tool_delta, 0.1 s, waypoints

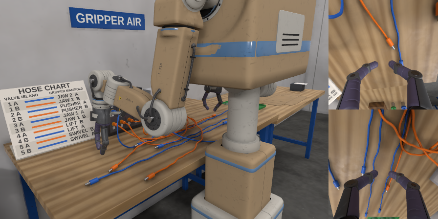R 246 324 1182, -3 99 14, -83 -10 55, 24, tips 0 -21 146, 0 20 147. L -230 330 721, -12 99 -1, 53 5 -85, 24, tips 0 21 146, 0 -20 146. Base. Camera 416, -1 27 96, 100 3 0

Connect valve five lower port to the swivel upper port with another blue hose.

R483450527512504526501t500500499i500500500 L462547522492504478501t500501500i500500500 B500500500
